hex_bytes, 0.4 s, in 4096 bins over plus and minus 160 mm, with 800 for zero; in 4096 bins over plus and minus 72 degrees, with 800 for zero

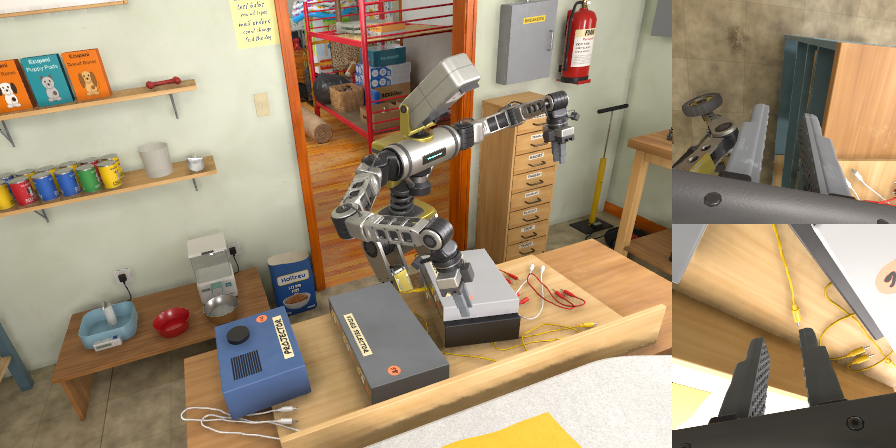R 245 717 870, 31 94 -14, 39 0 92, 25. L 745 627 1538, 14 99 -9, 19 -12 -97, 24. Base. Camera 897, -5 47 88, 99 10 0

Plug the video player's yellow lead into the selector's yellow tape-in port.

7C38138A97F47F9804C6F800800800800800800C73800800800
